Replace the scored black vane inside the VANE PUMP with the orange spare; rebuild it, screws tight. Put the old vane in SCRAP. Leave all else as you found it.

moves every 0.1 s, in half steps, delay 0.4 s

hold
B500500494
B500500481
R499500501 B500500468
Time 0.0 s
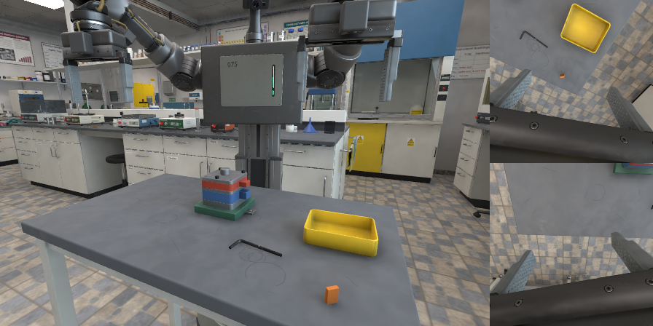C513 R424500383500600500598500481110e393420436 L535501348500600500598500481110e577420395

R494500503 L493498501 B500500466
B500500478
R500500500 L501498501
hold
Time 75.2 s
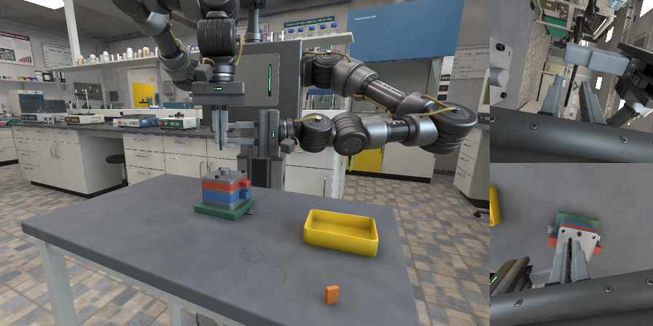C513 R484523390500600501400500501004e432434418 L484518400400500502500400500025e618516401

hold
L500500500500500500500
hold
hold
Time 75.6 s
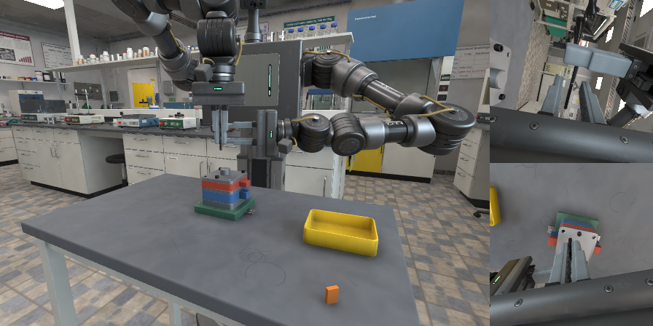C513 R484523390500600501400500501004e432434418 L484518400400500502500400500025e616516400

hold
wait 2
R500500500500502500518
hold
R500500500500500500500
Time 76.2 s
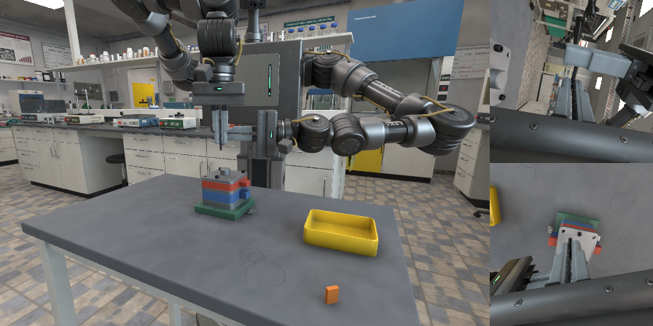C513 R484523390500600500400500501004e432434418 L484518400400500501500400500005e616516400

hold
hold
hold
hold
hold
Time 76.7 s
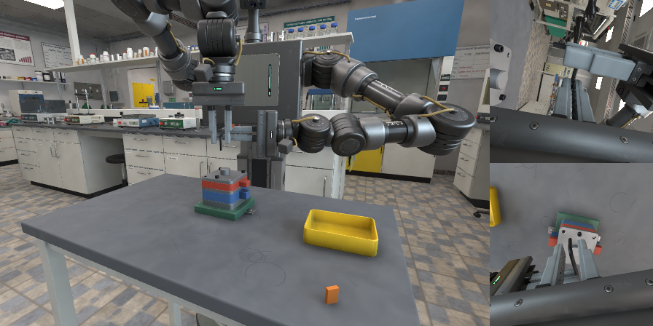C513 R484523390500600500400500501022e432434418 L484518400400500502500400500005e616516400

R499488501
R499468501
R494448503500500500538
R486438508
R462450521e461460529
R425472537
R393492551 L507498499
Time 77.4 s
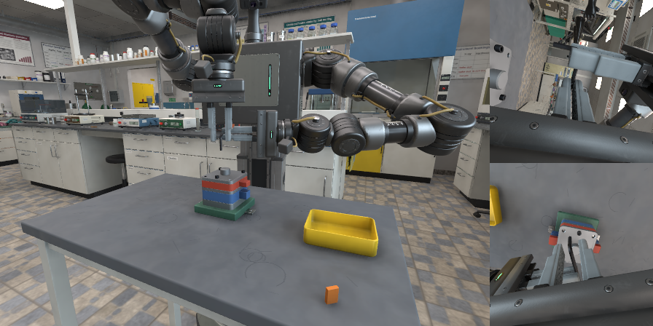C513 R484520390500600500400500501022e432432419 L484518400400500501500400500005e616516400

R378498558 L526498495
R392500552 L561500488
R424500540 L601500480e590444546
R460500525 L630500476e604424561
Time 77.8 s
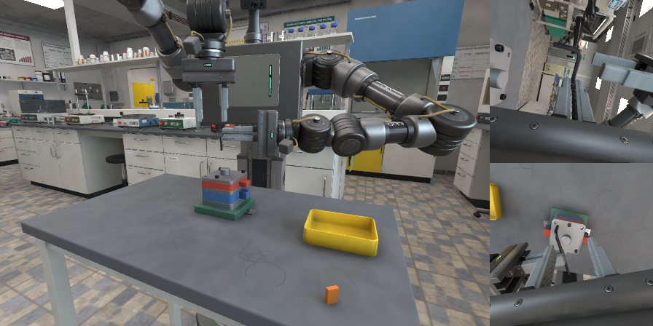C513 R479511392500600500400500501046e424425424 L484518400400500502500400500005e616517400

R484498510 L642502474500502500500
L629506472499510496500
R499500499 L609514469497520486500
L574526467495538472500
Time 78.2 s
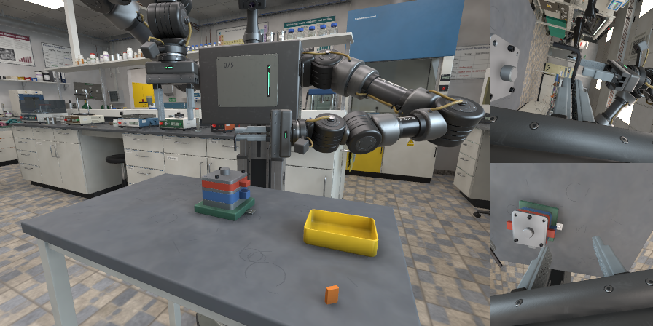C513 R455510404501600500400501501060e402425433 L495518398400500501500400500005e628510406

L537540464491560456500
L505548462482574447500
L481548460475580446500e351444338
L468548461465584447500
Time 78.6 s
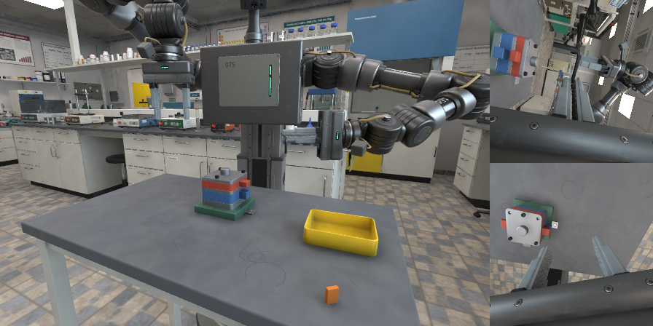C513 R453510405500600500400500501060e400425434 L522520393400504508496400501005e645494418

L464548460454588450500
L465548456445590455500
L467548446437592464500e255374440
L467548437431594472500e275392479
